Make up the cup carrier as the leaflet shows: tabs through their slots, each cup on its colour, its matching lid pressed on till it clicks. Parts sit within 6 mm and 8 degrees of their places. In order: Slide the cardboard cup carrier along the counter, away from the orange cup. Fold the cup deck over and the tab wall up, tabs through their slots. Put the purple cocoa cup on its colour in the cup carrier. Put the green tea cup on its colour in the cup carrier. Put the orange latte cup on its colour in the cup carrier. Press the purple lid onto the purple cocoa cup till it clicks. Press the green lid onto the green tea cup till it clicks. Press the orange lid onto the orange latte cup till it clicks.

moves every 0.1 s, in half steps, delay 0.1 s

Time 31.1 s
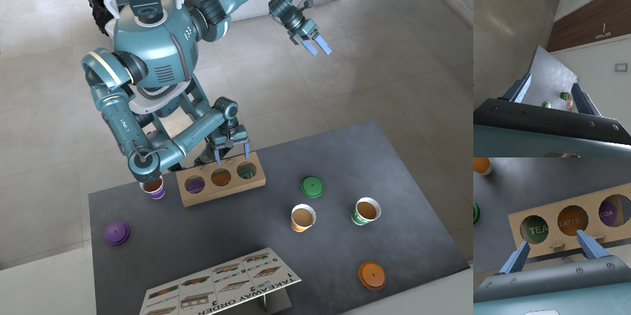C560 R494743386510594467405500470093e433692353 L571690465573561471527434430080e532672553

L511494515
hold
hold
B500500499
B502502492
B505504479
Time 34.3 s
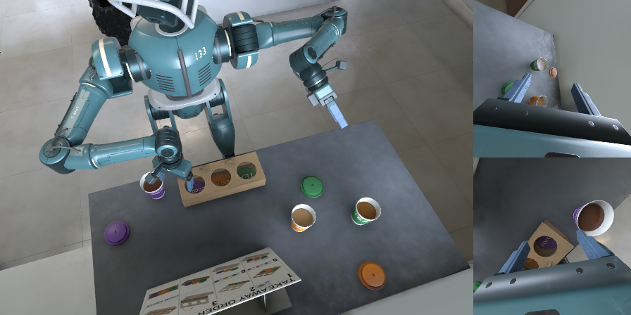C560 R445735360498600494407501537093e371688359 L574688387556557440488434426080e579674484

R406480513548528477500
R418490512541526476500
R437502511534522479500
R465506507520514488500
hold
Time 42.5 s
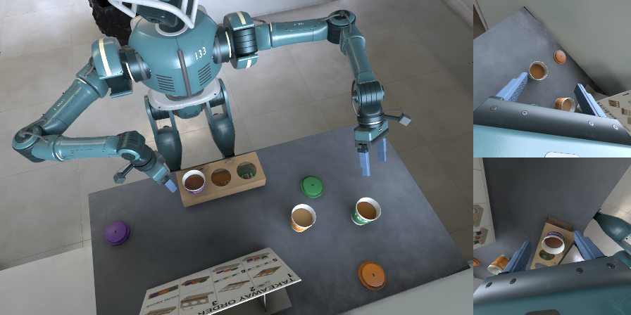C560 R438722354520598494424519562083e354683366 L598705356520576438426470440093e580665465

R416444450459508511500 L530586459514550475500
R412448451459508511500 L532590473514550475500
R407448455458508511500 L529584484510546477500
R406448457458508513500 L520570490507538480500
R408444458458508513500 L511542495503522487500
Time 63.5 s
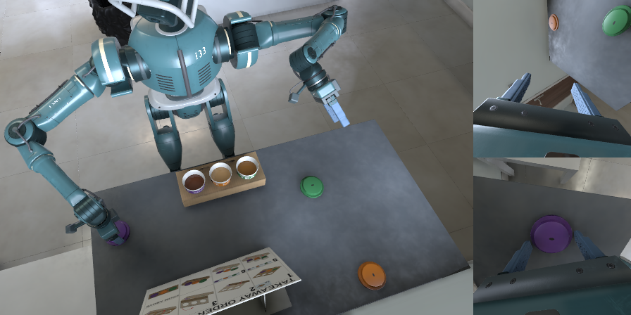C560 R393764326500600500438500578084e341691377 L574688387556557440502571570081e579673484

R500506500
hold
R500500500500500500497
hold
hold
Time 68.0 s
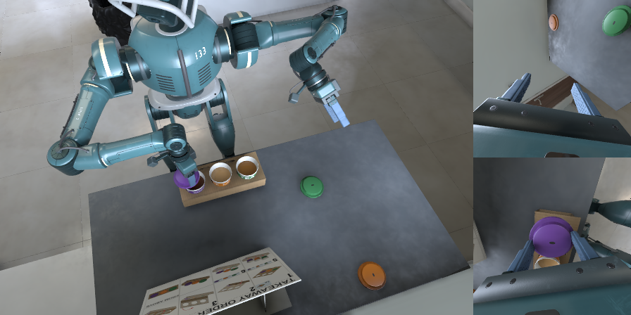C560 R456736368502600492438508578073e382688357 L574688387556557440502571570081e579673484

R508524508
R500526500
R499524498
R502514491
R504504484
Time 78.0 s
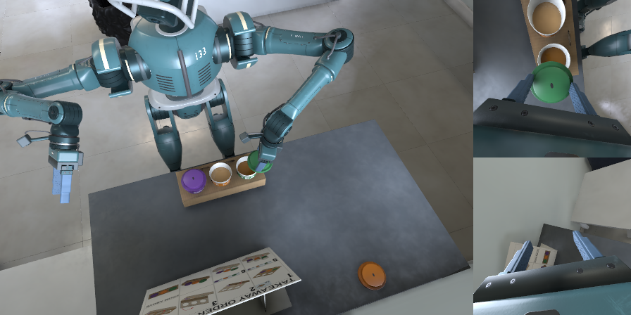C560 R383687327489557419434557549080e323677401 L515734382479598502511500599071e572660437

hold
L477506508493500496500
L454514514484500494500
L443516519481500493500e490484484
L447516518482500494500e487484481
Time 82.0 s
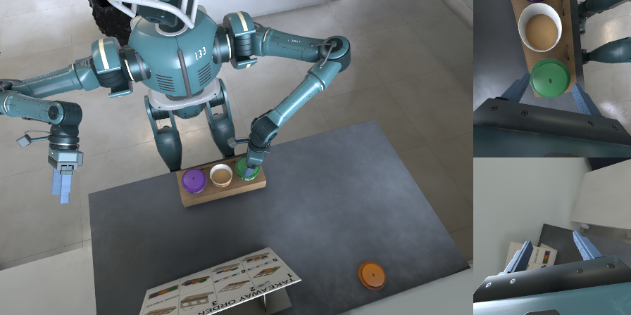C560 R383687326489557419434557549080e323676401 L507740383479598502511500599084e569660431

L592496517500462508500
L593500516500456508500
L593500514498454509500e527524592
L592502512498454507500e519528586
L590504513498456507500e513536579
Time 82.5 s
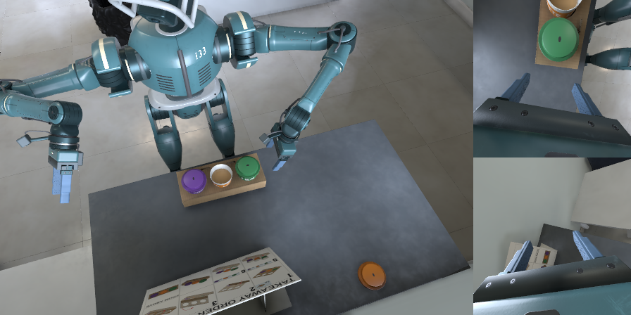C560 R383687327490557419434557549080e323676401 L529737386473596494478500597084e579665454

L580504512498462507500
L550502507499476504500
L519502501
hold
hold
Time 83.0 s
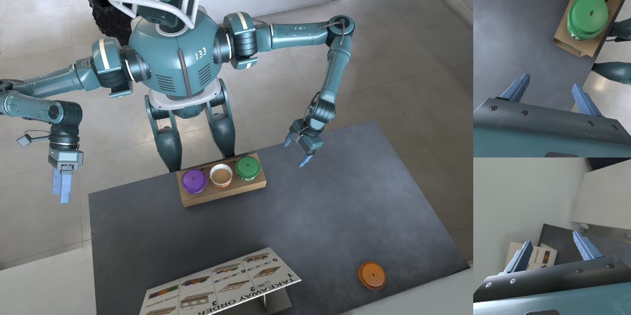C560 R383687327489557419434557549080e323677401 L545738389472595485452500588084e581671468

hold
B499503494
B497508484
B495514472
L501500502 B494519462
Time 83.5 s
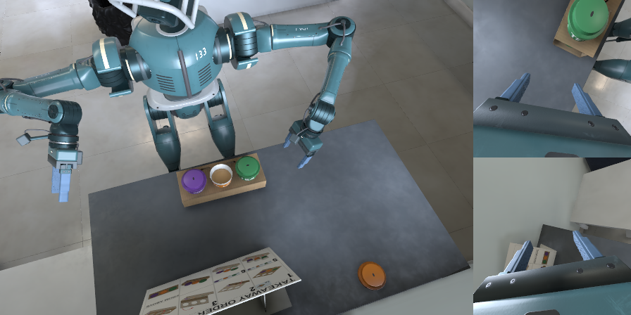C560 R382688328488557419435557550080e323677404 L545738387472595486454500589084e582671466

B493524451
B491529443
B490533435
B490536430
B490537427
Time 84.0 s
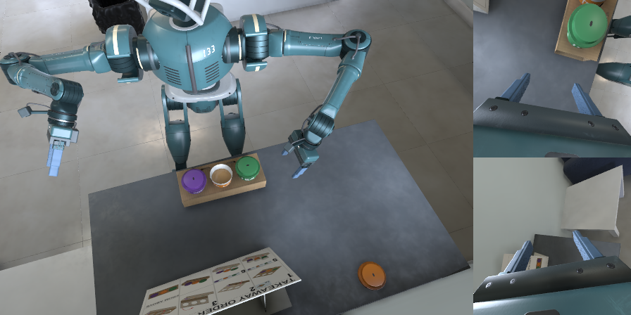C560 R370688350473557422445557561080e326677435 L541738378470595491471500596084e592671448

B489538424
B489538423
B490537426
B490536430
B491533435
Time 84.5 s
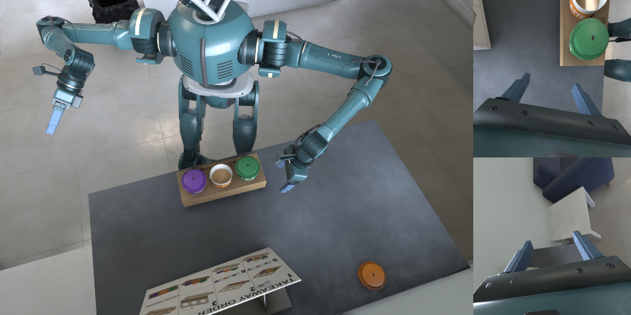C560 R360687385453557432463557573080e341677478 L533738365469595500498500600084e600671419

B492528443
B493524450
B493519461
B495515471
B497509483
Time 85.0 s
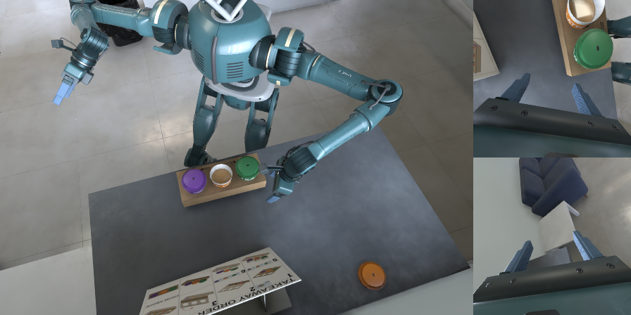C560 R359687410441557443479557579080e359677506 L524738357469595506518500598084e601671397

hold
hold
hold
hold
hold
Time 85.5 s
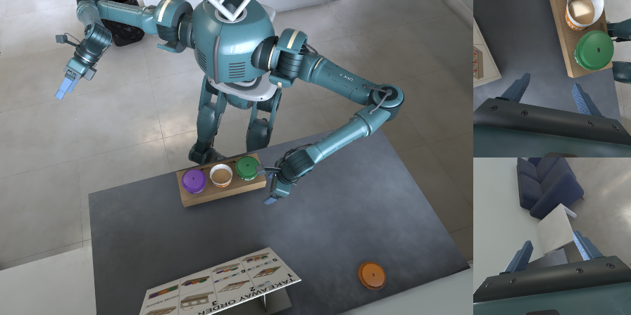C560 R360688414439557445481557580080e362677510 L523738356469595507521500598084e601671394

L535502478501480503500
L568504454500462507500
L588506442500450510500
L591508439500448510500
L590508436500448510500
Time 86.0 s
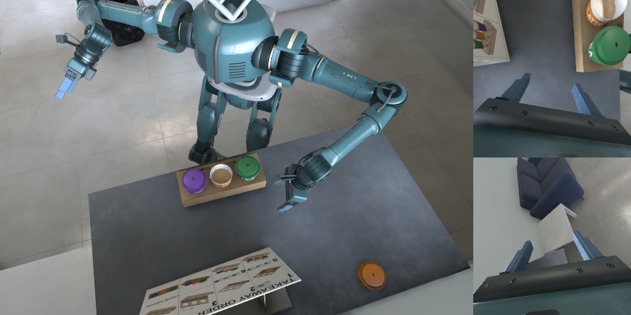C560 R360687414439557445481557580080e362677510 L535739349465594500499500600084e607675401

L591508434498448511500
L592510432496446509500
L591510431494446508500
L589510430494448508500
L590512429494448508500
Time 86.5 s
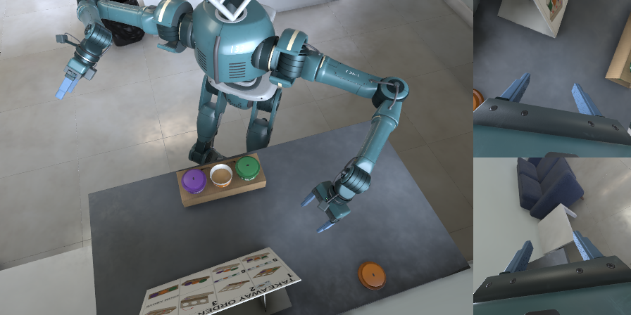C560 R360687414439557445481557580080e362677510 L559741331461590479452500588084e612680409

L594510431493446507500
L594506434492446504500
L599504434492446504500
L600504435491446506500
L601506438489446505500
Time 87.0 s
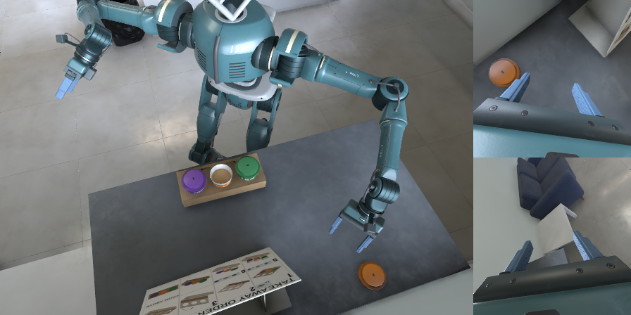C560 R360687414439557445481557580080e362677510 L584743313471586458417500556084e612680409

L600508440491448503500
L586514445492454502500
L568520454493460500500
L538516473496476499500
L512506489
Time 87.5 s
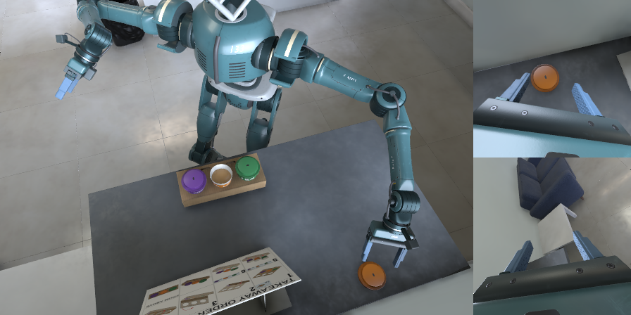C560 R360687414439557445481557580080e362677510 L608746299491581443401500515084e608680402

hold
hold
hold
hold
hold
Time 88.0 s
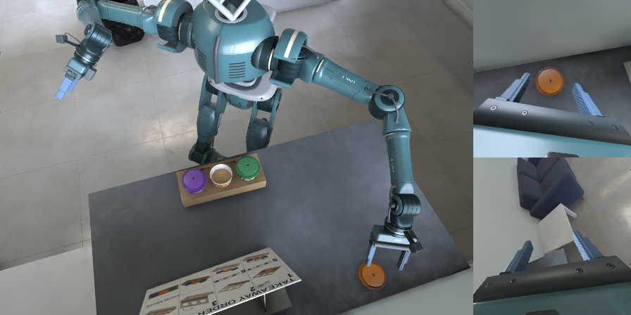C560 R360687414439557445481557580080e362677510 L609747298493581442401500512084e607680401

L497530493
L496558485
L494576481
L494572481
L496556485
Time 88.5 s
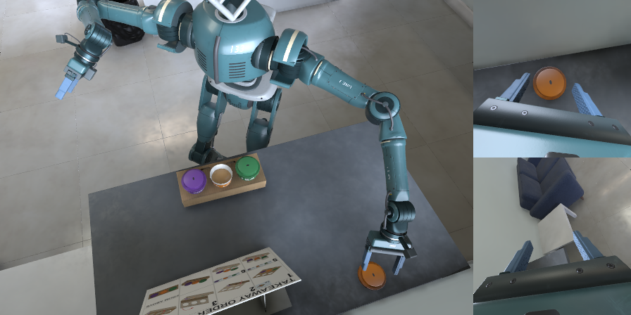C560 R360688414439557445481557580080e362677510 L608757295493581442401500512084e603682395

L498540489
L499520494
L499508497
hold
L500500500500500500497
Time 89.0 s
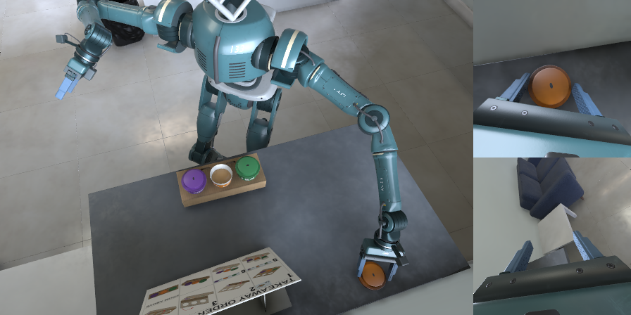C560 R360687414439557445481557580080e362677510 L608766293493581442401500512084e598687390

L502500501500498500496
hold
L500498500500500500497
hold
L500500500500500500497
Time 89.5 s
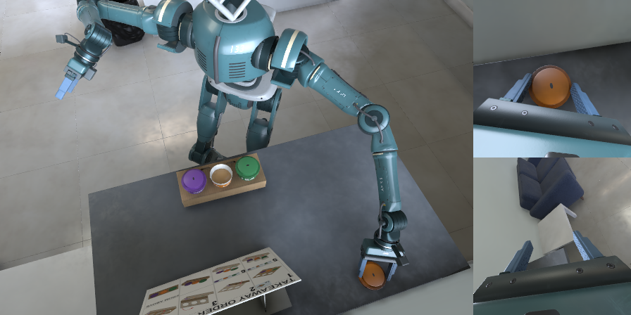C560 R360687414439557445481557580080e362677510 L608766293494581442401500511077e598687390

L500500500
L500500500500500500497
hold
hold
L500496500
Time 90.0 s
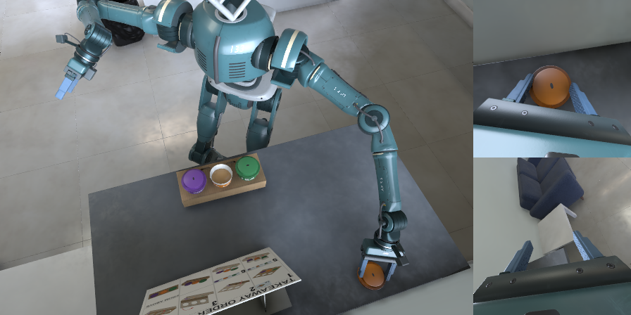C560 R360687414439557445481557580080e362677510 L608766293493581442401500511071e598687390

L500472500
L502448501
L502458501e511472512
hold
L498500499
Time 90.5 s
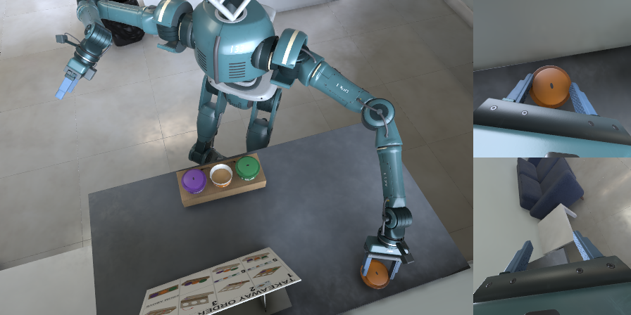C560 R360687414439557445481557580080e362677510 L608759293494581442401500511071e601683392

hold
L495498504
L471490521500506500500
L446484540500516500500
L423480556500528500500
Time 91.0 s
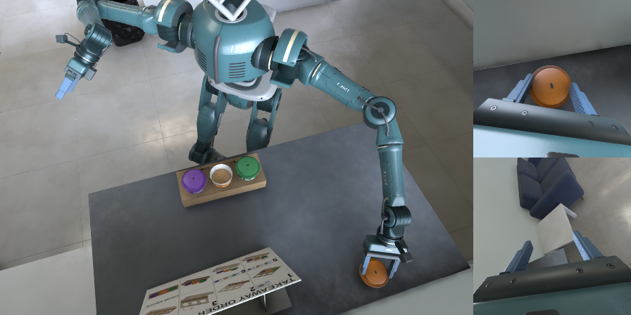C560 R360688414439557445481557580080e362677510 L606758295492581442401500513071e602681394

L410484564500540500500
L403484564500544500500
L401482563500546500500
L399478562500546500500
L399474562502548501500
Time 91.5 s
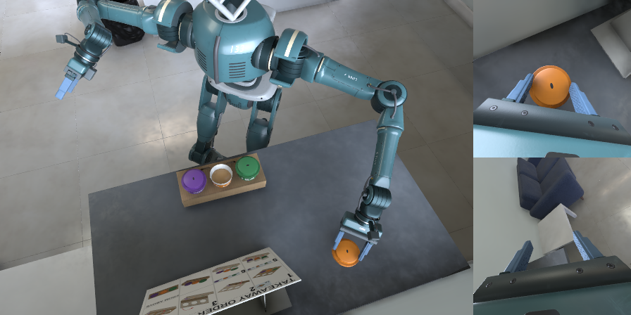C560 R360687414439557445481557580080e362677510 L583753310474581447410500544071e611681407

L400470560502546501500
L399470559500546500500
L399470559500546500500
L403470560502546501500
L402470561502548501500
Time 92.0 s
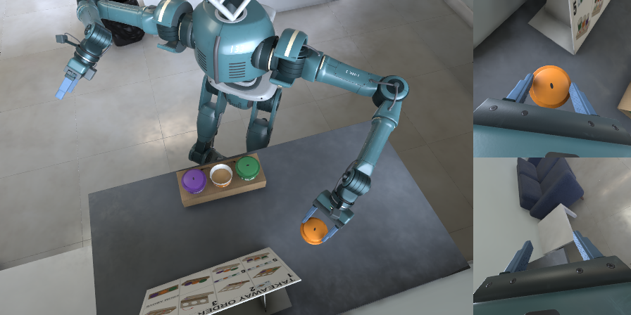C560 R360687414439557445481557580080e362677510 L556745326455581462436501577071e613681411

L404472562500546500500
L403472564500546500500
L404472565502546501500
L406476566502546501500
L406478569500546500500
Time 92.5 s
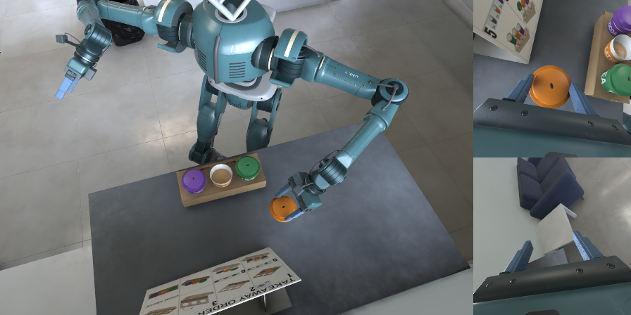C560 R360687414439557445481557580080e362677510 L531738342444581484472500596071e611679406

Re500502500 L409480569500544500500e472484456
L411480570500544500500e465478452
L410482571500546500500
L412490571502546501500
L421500562502542501500
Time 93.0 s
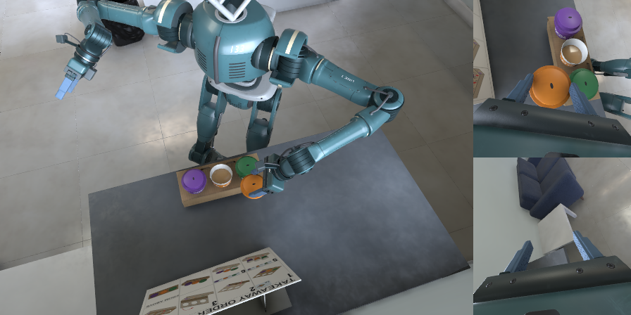C560 R360688414439557445481557580080e362677510 L507732361442581508513500599071e602675394

L436508551500534500500
L464506531500520500500
L488502511
hold
hold
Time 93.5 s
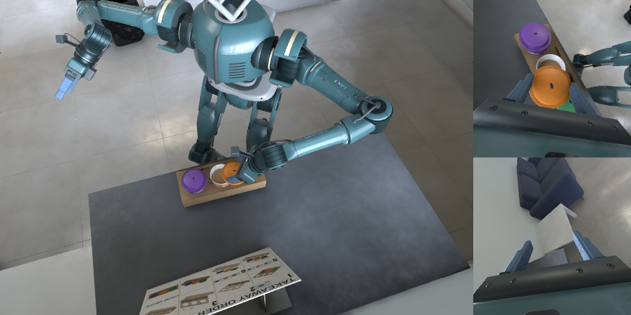C560 R360688414439557445481557580080e362677510 L494733371446581522537500593071e593674385

hold
hold
hold
L478506500508500503500
L456512501514500505500
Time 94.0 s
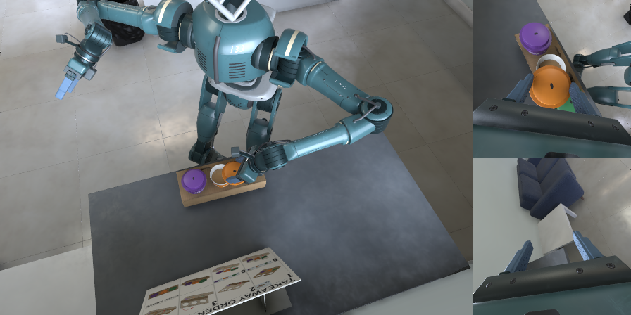C560 R360687414439557445481557580080e362677510 L494733371445581522537500593071e593674385

L444514503518500505500
L450514502517500507500
L470518501511500505500
L488524499
L498524499
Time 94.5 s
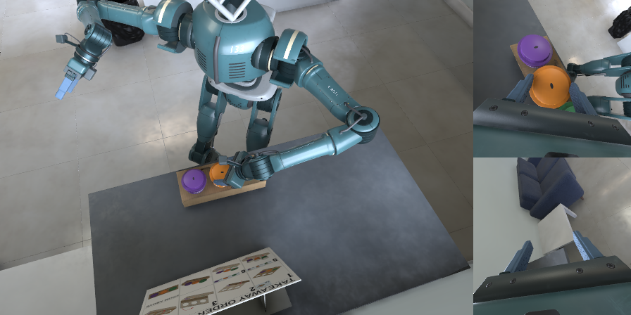C560 R360688414439557445481557580080e362677510 L483737372442575532537489592071e584677378

L500522500e497502498
L499514509e498498499
L496506517e500498500
L495502518e500496500
L495500514498500499500e500494500
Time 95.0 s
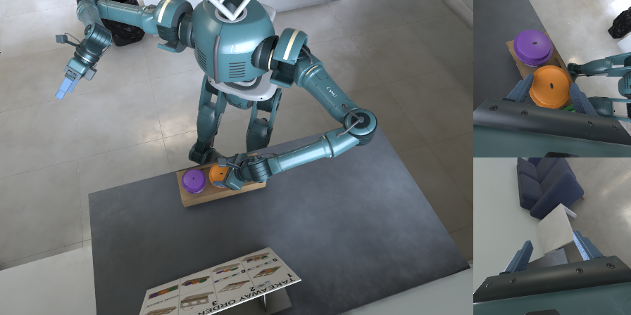C560 R360688414439557445481557580080e362677510 L482741373442575532537489592071e583678377

L497502508492500497500
L499506504486500495500
L499506502482500495500
L501510503483500493500
L500512500488498497500
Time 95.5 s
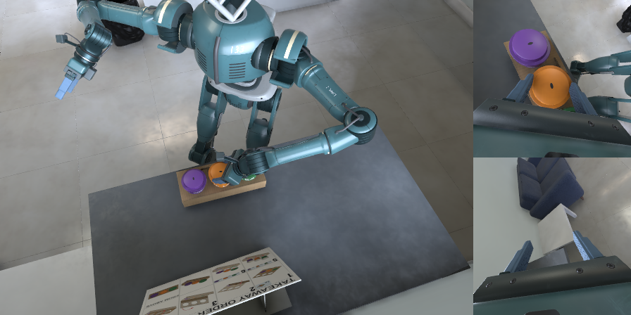C560 R360687414439557445481557580080e362677509 L482742376444579526537496593071e582676377

L500516500
L501522498500500500500
L501532498
L501530498501500498496
L501528498499500497509
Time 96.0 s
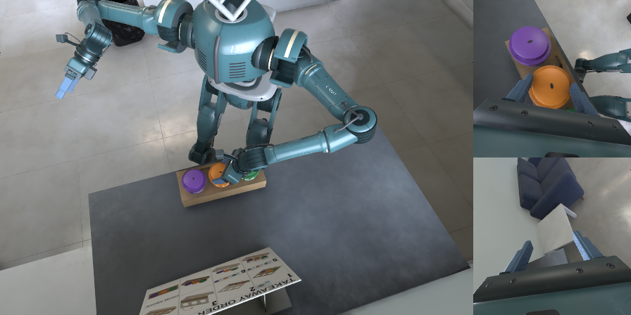C560 R360687415439557445481557580080e362677509 L481744376444580522537500593073e582675377

hold
hold
hold
hold
L500510500498500496490
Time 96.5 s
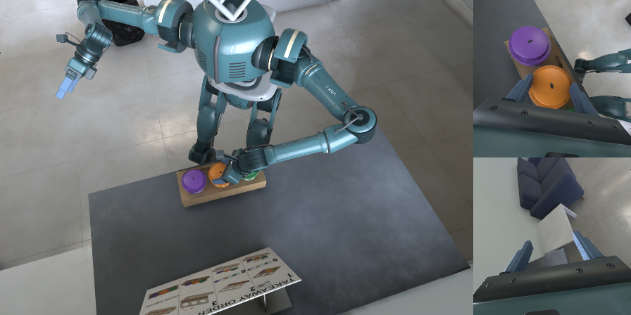C560 R360687415439557445481557580080e362677510 L481744376444580522537500593072e582676377

L500496500498500496512
L500492500
hold
hold
L500494500
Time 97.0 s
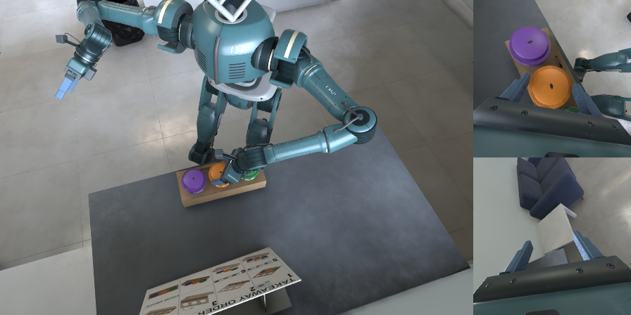C560 R360687414439557445481557580080e362678509 L482743376445581522537500593084e582675377

L500466500
L499434504
L495416518e510462510
L489414534
L485420550
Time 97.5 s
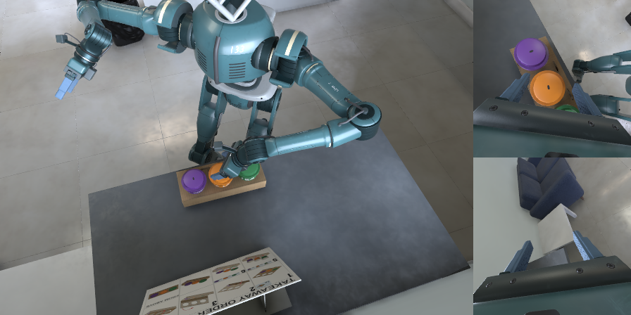C560 R360687414439557445481557580080e362677510 L481732377445581521537500593084e583670378

L482426558
L481430560
L483438554
L490464532
L497486512
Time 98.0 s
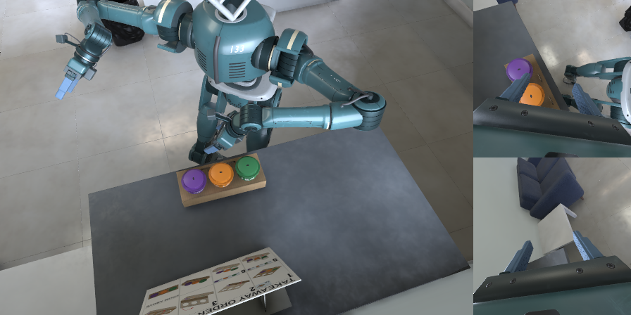C560 R360687414439557445481557580080e362677510 L477712391446581521537500593084e582661379

hold
hold
hold
hold
hold
